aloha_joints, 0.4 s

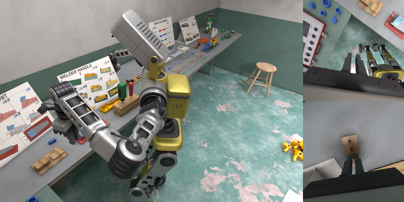R joints 76 79 -99 62 -81 69 27, 373 -614 34, 0 0 -100, -70 -71 0, 10. L joints 144 72 -119 115 -67 104 25, 340 330 317, 0 0 -100, -28 -96 0, 13. Torso joints 433. Base. Camera 74 830 883, -2 -81 -59, -100 -2 6
[2.513, 1.262, -2.082, 2.010, -1.162, 1.819, 0.440, 0.12, 1.320, 1.377, -1.721, 1.083, -1.421, 1.200, 0.463, 0.09, 0.433, 0.000, 0.000, 0.000]

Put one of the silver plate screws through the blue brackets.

[2.513, 1.262, -2.082, 2.010, -1.162, 1.819, 0.440, 0.12, 1.320, 1.377, -1.721, 1.083, -1.422, 1.201, 0.464, 0.05, 0.433, 0.000, 0.000, 0.000]
